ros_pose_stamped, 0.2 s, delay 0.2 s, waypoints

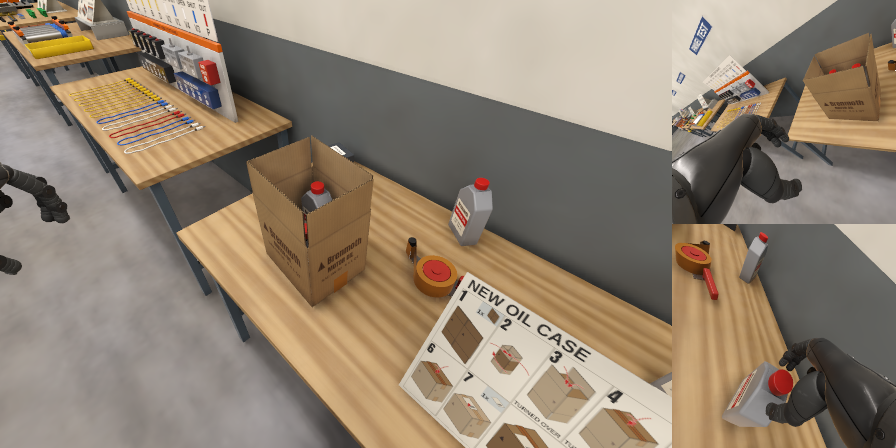R 268 -709 970, 3 3 -100, 100 2 3, 58, tips 15 11 125, 23 83 126, 7 83 125, -10 40 66, -22 39 60. L 326 357 1222, 14 -1 -99, -99 9 -14, 58, tips 15 -11 124, 24 -83 126, 6 -84 126, -10 -40 66, -21 -39 59. Base. Head 0 43. Camera 71 -1 1484, 73 0 -69, 0 -100 0
right_pose: {position: {x: 0.2683, y: -0.7087, z: 0.9697}, orientation: {x: 0.701, y: 0.713, z: 0.019, w: 0.001}}
right_gripper: {position: 0.0575}
right_thumb: {thumb_x: 0.0151, thumb_y: 0.0106, thumb_z: 0.1246}
right_index: {index_x: 0.0233, index_y: 0.0830, index_z: 0.1257}
right_middle: {middle_x: 0.0068, middle_y: 0.0833, middle_z: 0.1253}
right_ring: {ring_x: -0.0099, ring_y: 0.0400, ring_z: 0.0660}
right_little: {little_x: -0.0216, little_y: 0.0388, little_z: 0.0599}
left_pose: {position: {x: 0.3256, y: 0.3573, z: 1.2220}, orientation: {x: -0.673, y: 0.736, z: -0.052, w: 0.049}}
left_gripper: {position: 0.0577}
left_thumb: {thumb_x: 0.0146, thumb_y: -0.0107, thumb_z: 0.1243}
left_index: {index_x: 0.0238, index_y: -0.0831, index_z: 0.1257}
left_middle: {middle_x: 0.0059, middle_y: -0.0836, middle_z: 0.1255}
left_ring: {ring_x: -0.0098, ring_y: -0.0402, ring_z: 0.0661}
left_little: {little_x: -0.0215, little_y: -0.0387, little_z: 0.0594}
base: {forward: 0.0000, left: 0.0000, turn_left: 0.000}
head: {pan: -0.001, tilt: 0.759}

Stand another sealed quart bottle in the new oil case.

right_pose: {position: {x: 0.2703, y: -0.7087, z: 0.9657}, orientation: {x: 0.701, y: 0.713, z: 0.011, w: 0.001}}
right_gripper: {position: 0.0485}
right_thumb: {thumb_x: 0.0151, thumb_y: 0.0176, thumb_z: 0.1246}
right_index: {index_x: 0.0233, index_y: 0.0775, index_z: 0.1257}
right_middle: {middle_x: 0.0058, middle_y: 0.0773, middle_z: 0.1253}
right_ring: {ring_x: -0.0099, ring_y: 0.0399, ring_z: 0.0659}
right_little: {little_x: -0.0214, little_y: 0.0387, little_z: 0.0599}
left_pose: {position: {x: 0.3260, y: 0.3577, z: 1.2217}, orientation: {x: -0.675, y: 0.735, z: -0.050, w: 0.048}}
left_gripper: {position: 0.0580}
left_thumb: {thumb_x: 0.0147, thumb_y: -0.0104, thumb_z: 0.1243}
left_index: {index_x: 0.0238, index_y: -0.0828, index_z: 0.1257}
left_middle: {middle_x: 0.0058, middle_y: -0.0832, middle_z: 0.1255}
left_ring: {ring_x: -0.0098, ring_y: -0.0404, ring_z: 0.0661}
left_little: {little_x: -0.0213, little_y: -0.0386, little_z: 0.0593}
head: {pan: -0.004, tilt: 0.759}
